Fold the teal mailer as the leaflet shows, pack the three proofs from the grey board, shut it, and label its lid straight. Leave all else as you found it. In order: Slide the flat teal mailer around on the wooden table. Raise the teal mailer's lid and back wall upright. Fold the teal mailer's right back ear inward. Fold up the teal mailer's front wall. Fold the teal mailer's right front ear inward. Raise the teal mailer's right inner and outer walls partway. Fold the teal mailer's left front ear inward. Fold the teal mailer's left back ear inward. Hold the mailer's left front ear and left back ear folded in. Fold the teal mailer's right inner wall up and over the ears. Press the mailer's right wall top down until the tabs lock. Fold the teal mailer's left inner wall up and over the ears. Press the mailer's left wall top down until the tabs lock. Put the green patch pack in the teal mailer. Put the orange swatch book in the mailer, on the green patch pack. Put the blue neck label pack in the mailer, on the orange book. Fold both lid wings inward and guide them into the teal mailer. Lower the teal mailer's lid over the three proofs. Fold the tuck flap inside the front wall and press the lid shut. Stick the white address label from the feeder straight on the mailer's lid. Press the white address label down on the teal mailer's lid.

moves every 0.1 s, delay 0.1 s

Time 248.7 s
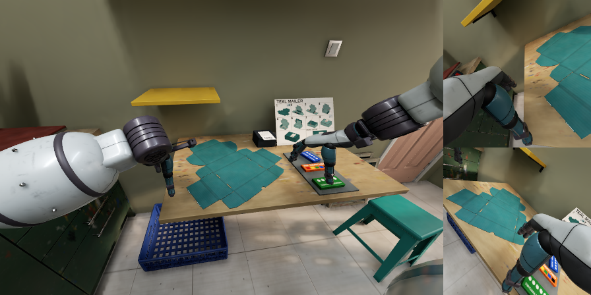C532 R579587352499600500450500587119t521486652i530630654m506630655e622447263 L448595349501600500550500414119t522514652i530370654m506370654e370559256 E470532

hold
R500498500 L500498500e501504500
R500494500e500494499 L500493500e505512500
R500487500e501489499 L501487500e508514500
R500482500e502483498 L501481500e509509499
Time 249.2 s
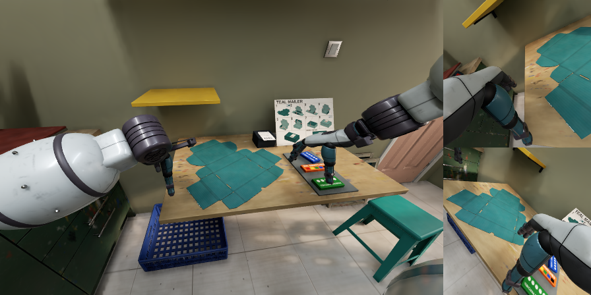C532 R579587352499600500450500587119t521486652i530630654m506630655e621446263 L448594349501600500550500413119t522514652i530370654m506370654e371562257 E470532

R500477500e499479497 L500476500e510504499
R500473500e496476495 L500472500501500501500e510501500
R500475500501500500500e496477496 L500475500e509497500
R500478500e499479499 L500479500e508493499
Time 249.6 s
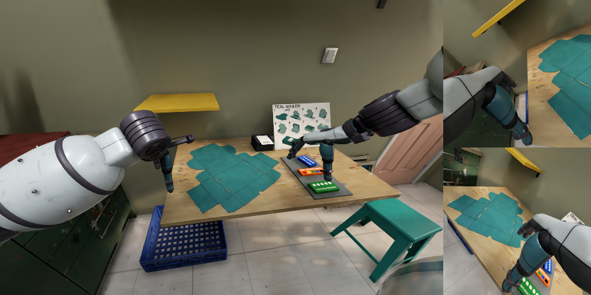C532 R578585354499600500450500587119t521486652i530630654m506630655e619447263 L447592351500600501550501413119t522514652i530370654m506370654e374573258 E470532

R500478500e502480498 L500478501e507491499
R500479501e501480500 L500478501e507489499
R500479500e500479500 L500479500e507489498
R500478500e500479500 L500478500e507488498
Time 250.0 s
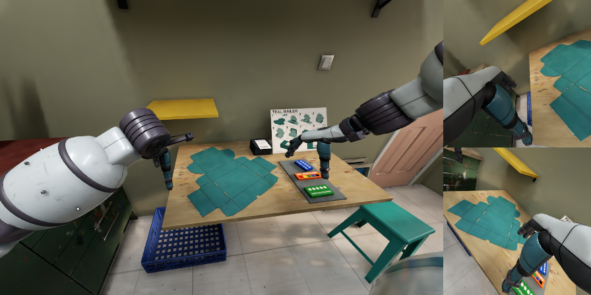C532 R577585357499600501450499587119t521486652i530630654m506630655e618447264 L446592353500600501550501413119t522514652i530370654m506370654e376579260 E470532

R500477500e500478500 L501477499e507487498
R500478500500500501500e500478501 L500477500e507487497
R500479499e500478501 L500478500e507487496
R500480500e502479501 L500480500e507486496
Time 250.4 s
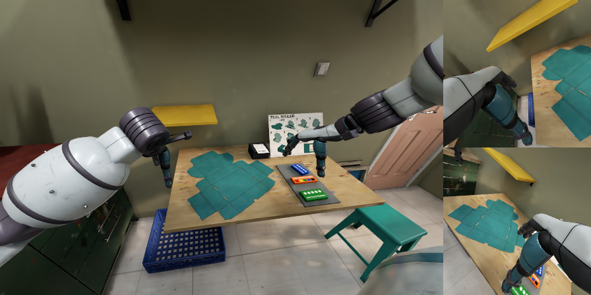C532 R576585359499600501450499587119t521486652i530630654m506630655e617447266 L445592355500600501550501413119t522514652i530370654m506370654e378582262 E470532

R500481500e503480502 L500481500e508486495
R500479500e502478501 L501480500e509487495
R500479500e502478501 L501479500e511488494
R500480500e503479503 L500481500e512490493
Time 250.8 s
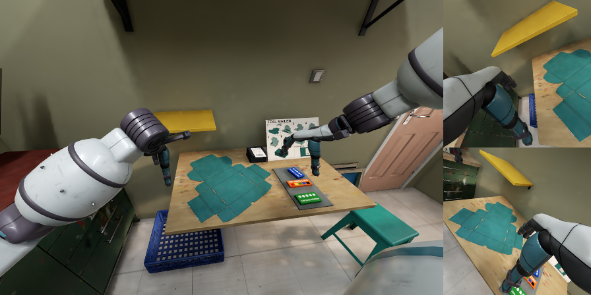C532 R573587363498600501450498587119t521486652i530630654m506630655e615450271 L442594359500600501550501413119t522514652i530370654m506370654e379589264 E470532

R500485500e506482506 L500486500e513492491
R500490500499500499500e510486509 L501492500e513494489
R500497500e506493508 L501499500499500500500e513504492
R500502501e500498505 L500504500e509510497
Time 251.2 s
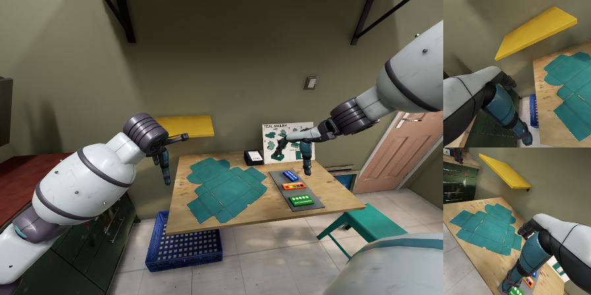C532 R570591368499600500450499587119t521486652i530630654m506630655e615452278 L439598364500600501550501413119t522514652i530370654m506370654e381595266 E470532

Re497501502
R499497501 L499497501501500500500
hold
hold
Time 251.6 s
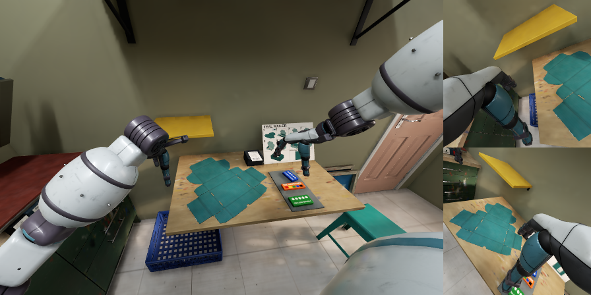C532 R570593369499600500450500587119t521486652i530630654m506630655e615452280 L439601365501600500550500413119t522514652i530370654m506370654e383599265 E470532

B499498496
B497493485
B495486468
B492479452
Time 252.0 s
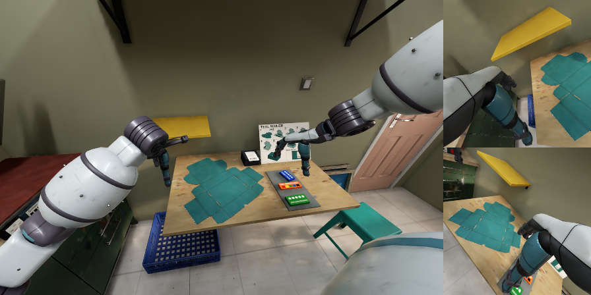C532 R570593369500600500450500587119t521486652i530630654m506630655e615452282 L439601365501600500550500413119t522514652i530370654m506370654e383599264 E470532

L506497500 B489473441
B487470434
B486469431
B486470432
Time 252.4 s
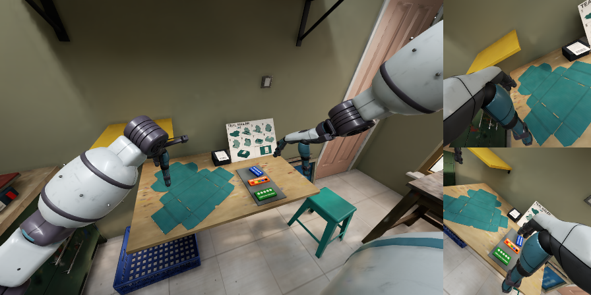C532 R570593369499600500450500587119t521486652i530630654m506630655e610452282 L439601365501600500550500413119t522514652i530370654m506370654e379599261 E470532

B488473439
B491478450
B494484464
B497492480
